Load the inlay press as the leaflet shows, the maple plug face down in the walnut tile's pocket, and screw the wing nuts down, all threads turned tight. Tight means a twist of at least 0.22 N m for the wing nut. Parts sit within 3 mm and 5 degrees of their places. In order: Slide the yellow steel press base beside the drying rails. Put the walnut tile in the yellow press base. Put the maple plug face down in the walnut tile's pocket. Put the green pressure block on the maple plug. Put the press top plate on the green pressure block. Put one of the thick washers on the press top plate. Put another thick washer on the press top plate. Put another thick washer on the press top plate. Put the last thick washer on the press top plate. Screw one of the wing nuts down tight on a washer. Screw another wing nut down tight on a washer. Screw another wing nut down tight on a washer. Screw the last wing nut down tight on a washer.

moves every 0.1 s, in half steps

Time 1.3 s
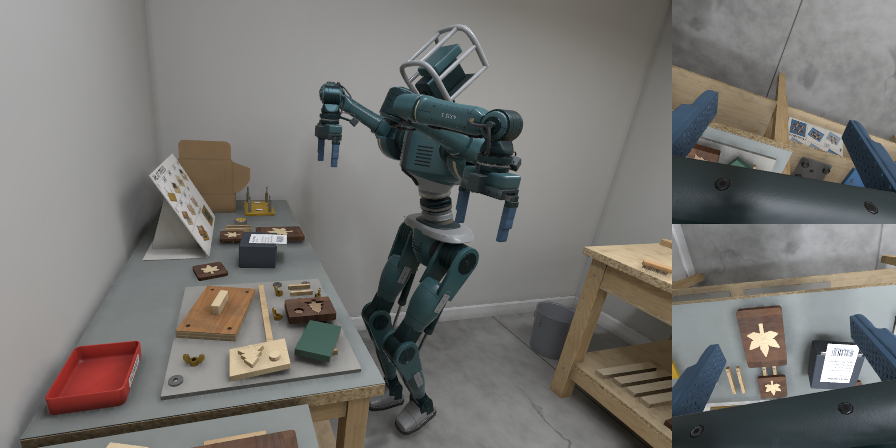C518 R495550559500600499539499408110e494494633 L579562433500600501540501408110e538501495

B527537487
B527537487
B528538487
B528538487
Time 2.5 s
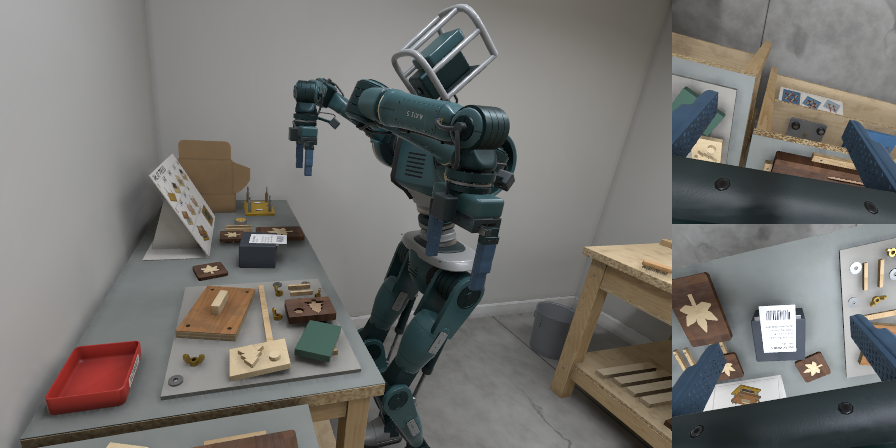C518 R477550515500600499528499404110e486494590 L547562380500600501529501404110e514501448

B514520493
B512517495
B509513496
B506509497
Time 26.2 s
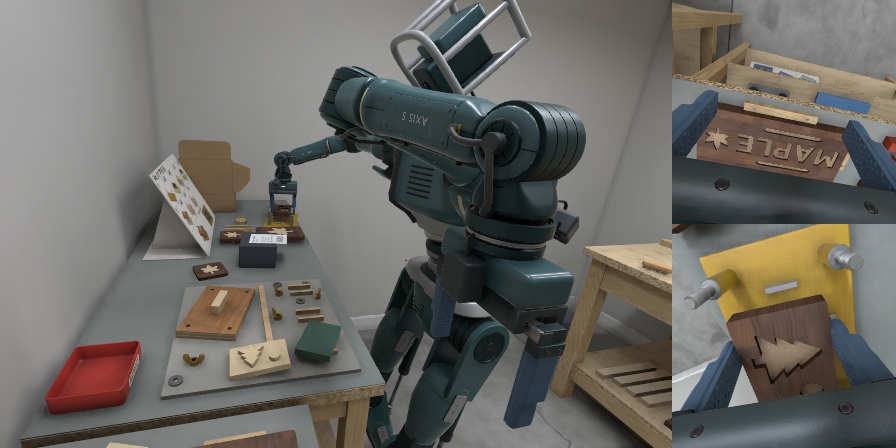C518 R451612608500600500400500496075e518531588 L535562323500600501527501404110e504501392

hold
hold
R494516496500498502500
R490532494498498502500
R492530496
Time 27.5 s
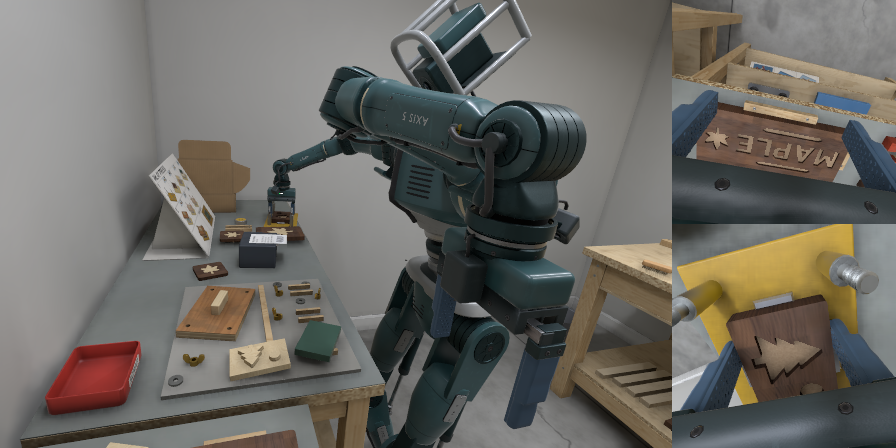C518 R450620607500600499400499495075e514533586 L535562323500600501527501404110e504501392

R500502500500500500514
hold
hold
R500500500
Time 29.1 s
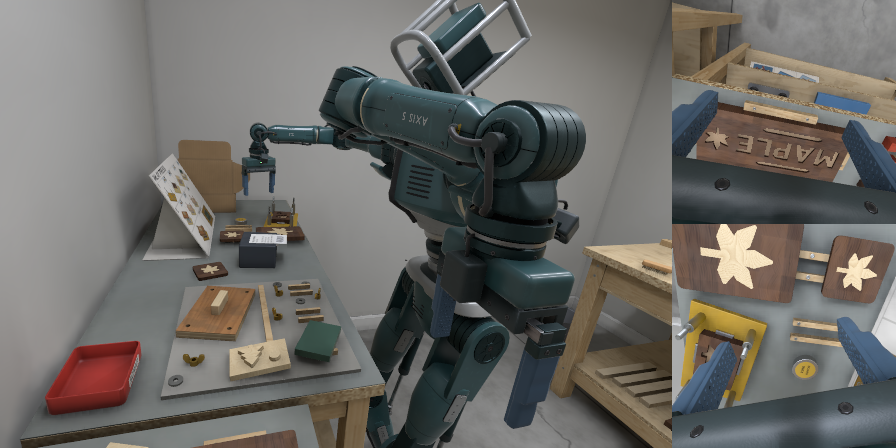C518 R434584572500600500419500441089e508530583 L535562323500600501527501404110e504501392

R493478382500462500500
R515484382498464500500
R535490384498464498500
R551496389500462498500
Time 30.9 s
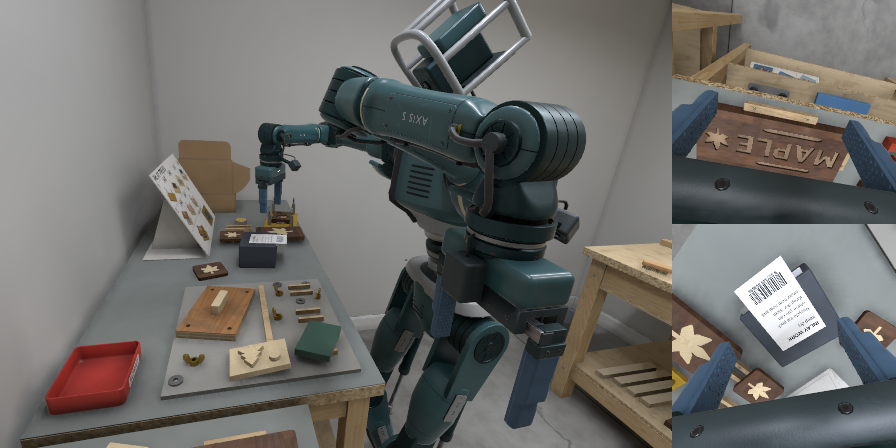C518 R454580515500600500473500404089e498527576 L535562323500600501527501404110e504501392

L514502494500500494500
L522502492498500490500e494520494
L528502492498500488500e492528492
L534504492498500484500e492534488
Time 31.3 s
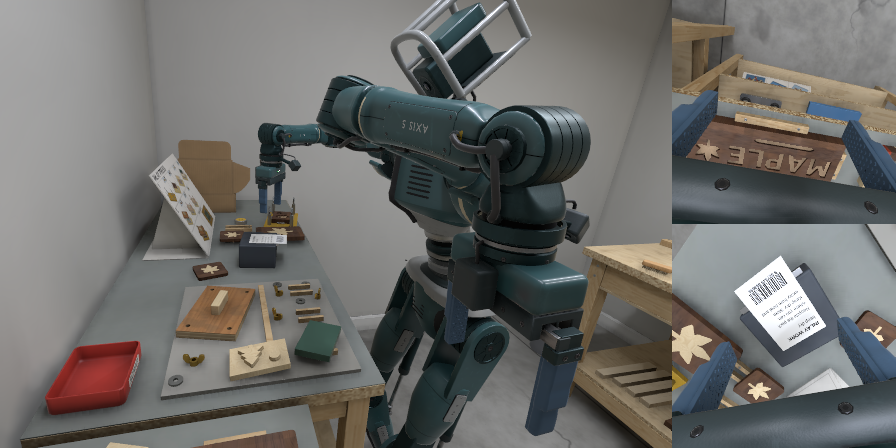C518 R454580515500600500473500404089e498528576 L540562322507600500527498404110e503505390

L540502490498500482500e492534488
L544500488498502478500e494538484
L550496487498502476500e494544482
L554494487500502474500e494550480
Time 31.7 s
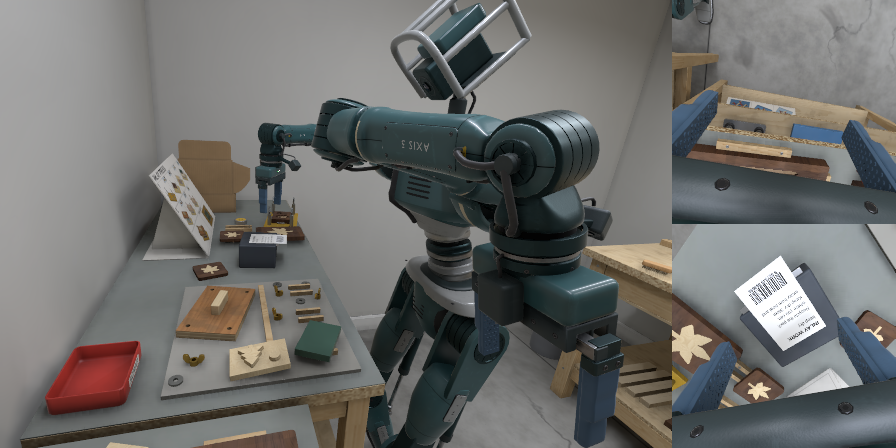C518 R454580515500600500473500404089e498528576 L549562319523597498525492404110e501513387

L558490487500500470500e494556482
L560484487498502466500e496562484
L560478489498502464500e500566482
L560472491500502460500e502570484
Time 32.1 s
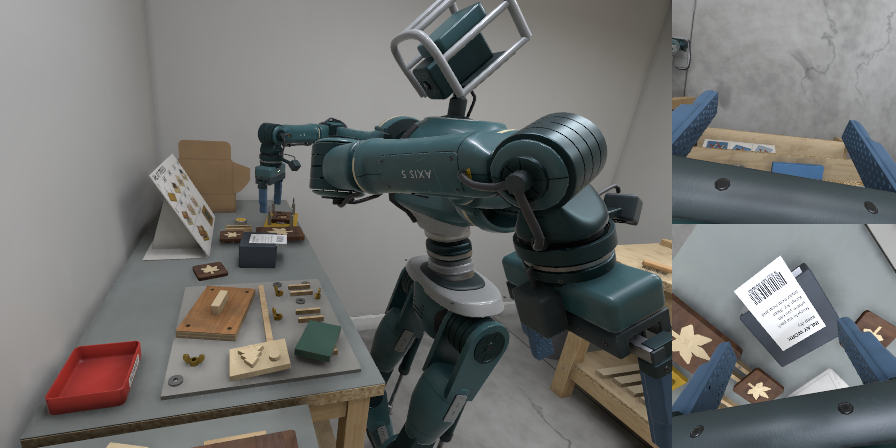C518 R454580515500600500473500404089e498527576 L561559316542590496522486403110e501526383

Re500500500 L560464491500502458500e508574480
L558456491500504456500e512580482
R500500500 L552450493502504452500e518582482
L544444496501502450500e524586482
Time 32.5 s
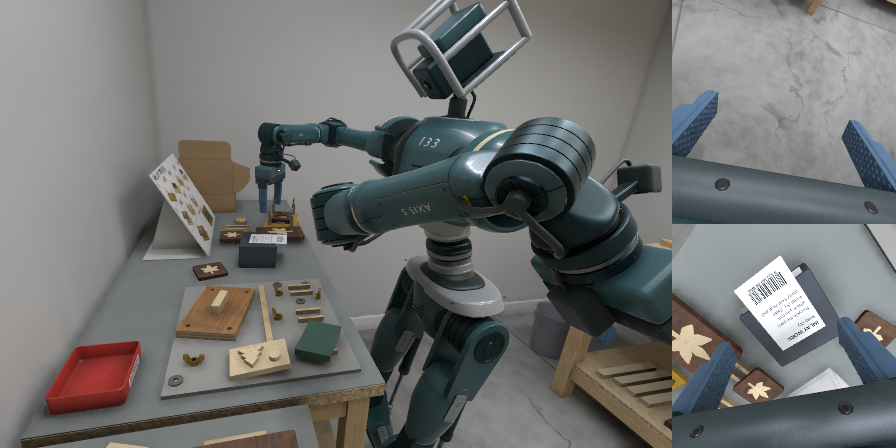C518 R454580515500600500473500404089e498527576 L575549314572569495513479403110e503543379

L534434498503502448500e530586482
L524428500503502444500e538588482
L512424502503502440500e546590484
L498418506505502436500e554588485
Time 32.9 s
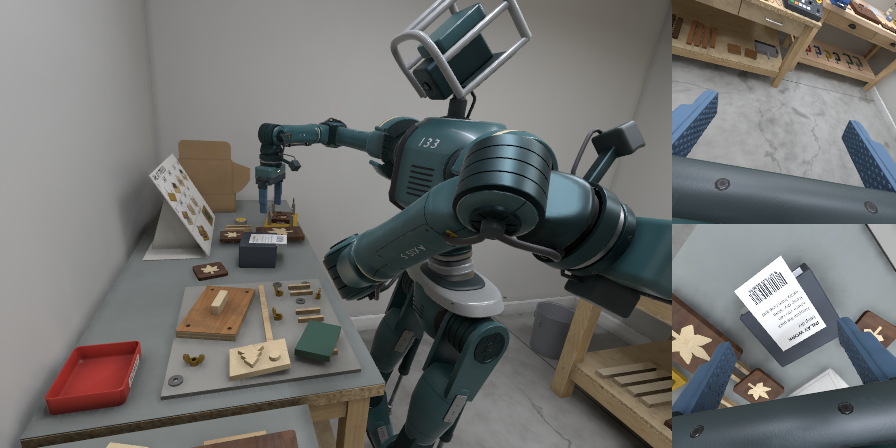C518 R454580515500600500473500404089e498527576 L581533314594534495502478402110e511561375

L480414510507498432500e562586483
L460412516507494428500e570582483
L436414521507492424500e580578483
L412420527505488418500e588572481
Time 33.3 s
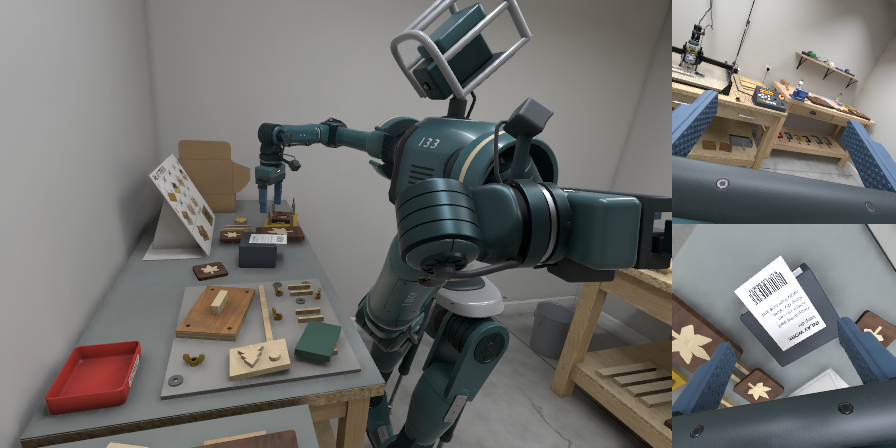C518 R454580515500600500473500404089e498527576 L572514317598481498495485401110e526579371

L388436535501484414500e596564481
L362458543499480410500e602556481
L339486556493476408500e606546481
L311520580485472404500e608534479
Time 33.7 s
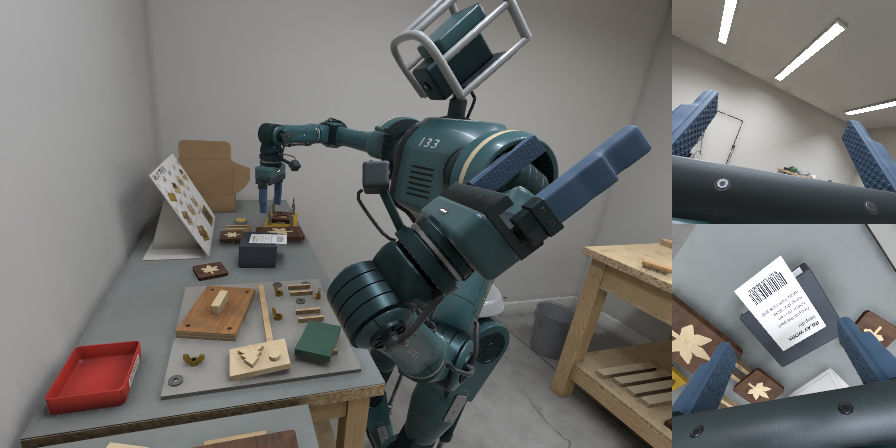C518 R454580515500600500473500404089e498528576 L543504327564424511500485401110e547591367

L299552614475464410500e596518477
L315570646463458432500e562502477
L348568670452456462500e522490476
L384554685444458495500e486480474
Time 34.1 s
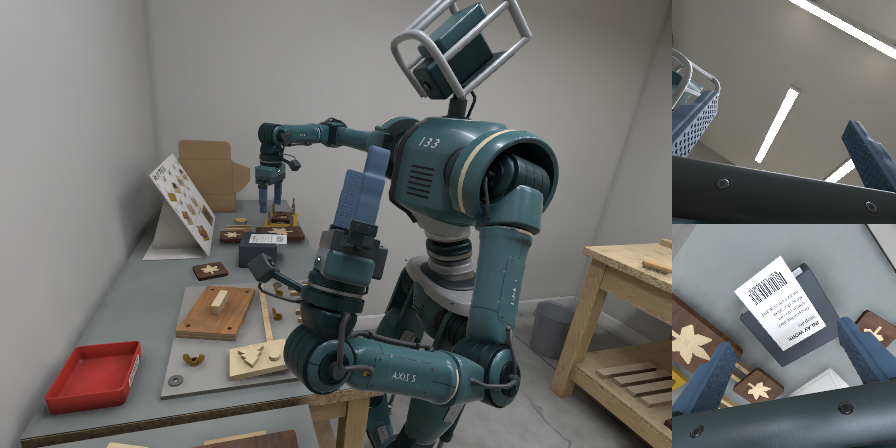C518 R454580515500600500473500404089e498527576 L503517357513411544515458410110e560593363

L416542689438460521500e462470472
L442540683436464541500e448464475
L462544670439470555500e444460477
L476554654441478565500e444456477
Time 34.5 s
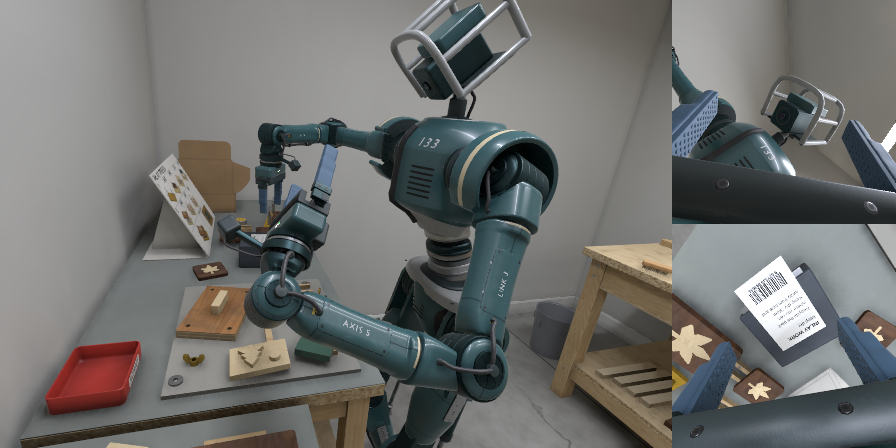C518 R454580515500600500473500404089e498527576 L488527396515443581550434444110e550586358

L487566636441484571500e446452477
L493576614445492575500e450450479
L497584592447500579500e454448480
L499590572449508579500e458448482
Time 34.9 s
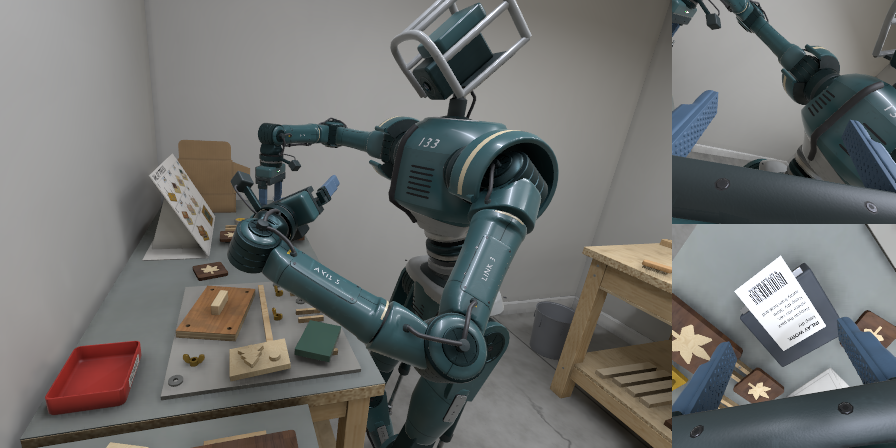C518 R454580515500600500473500404089e498527576 L486544422527492596585455473110e539577354

L499594550453514576500e462448482
L494594528455520574500e466448484
L492592508457526570500e470448486
L492586492459530564500e474450486
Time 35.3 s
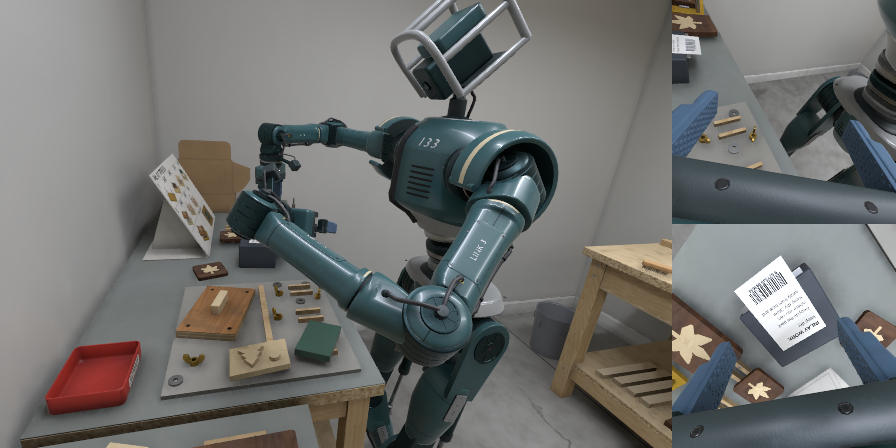C518 R454580515500600500473500404089e498527576 L485565429531541586595496468110e532566351

L490582480461534558500e478452488
L488574468463536552500e480454490
L484564460462538548500e484456490
L484556452464538542500e486458492
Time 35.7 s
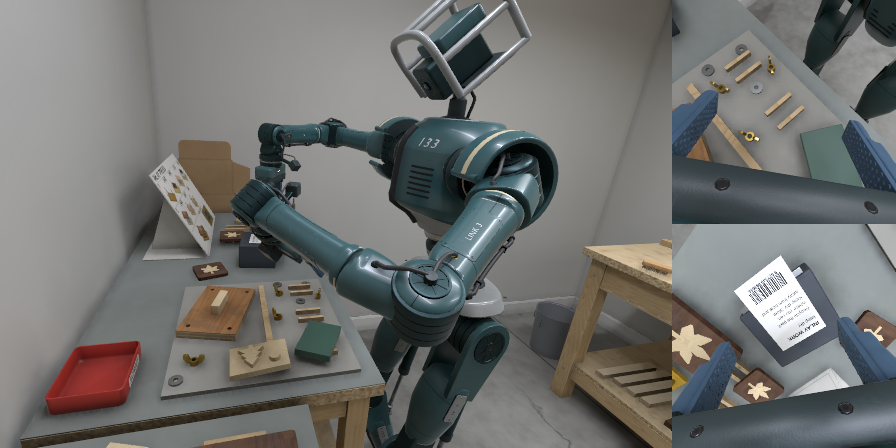C518 R454580515500600500473500404089e498528576 L483580424528572564582517445110e528556349

L483548448466538536500e488458492
L483542446468536530500e490464494
L481534446470534526500e492470496
L483524448474532522500e494472496
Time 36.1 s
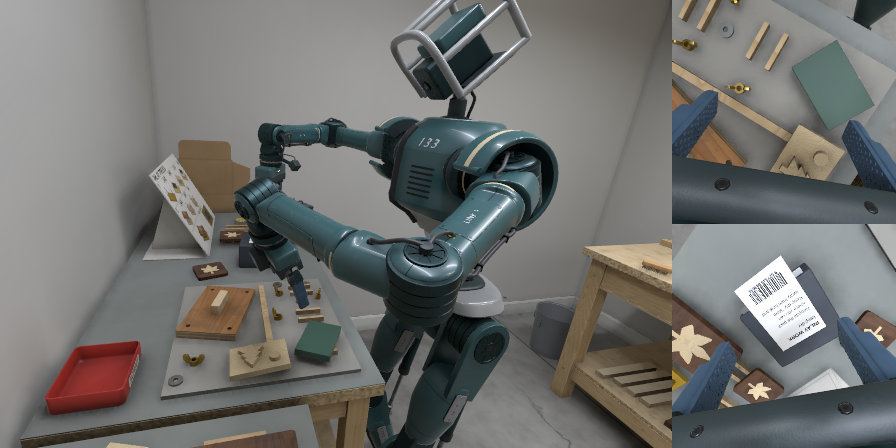C518 R454580515500600500473500404089e498527576 L478591411519592533555518418110e526548347

L486518452476530518500e494472496
L486516456478526514500e494476498
L488512462480522510500e496480498
L490508466484520508500e498484498
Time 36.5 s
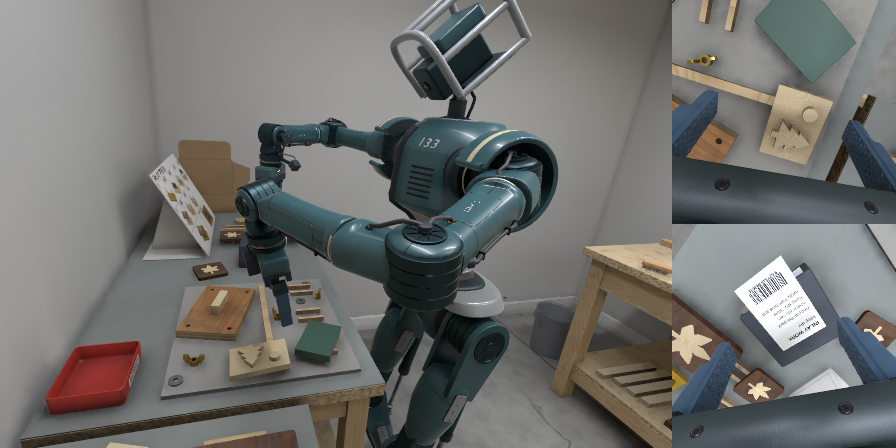C518 R454580515500600500473500404089e498528576 L475594402513598513535508407110e525543347

L492504472486516506500e498484498
L494504480490510504500
L496502488494506504500
L498500492496504502500
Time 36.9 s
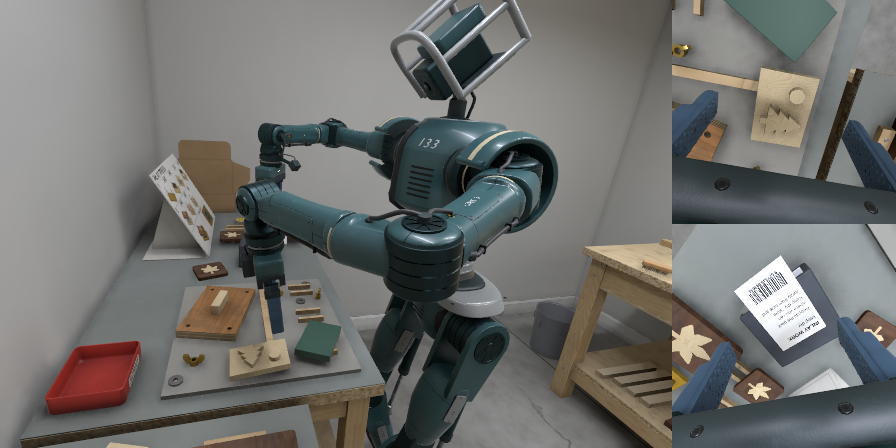C518 R454580515500600500473500404089e498528576 L474595397510599505526502404110e525541346

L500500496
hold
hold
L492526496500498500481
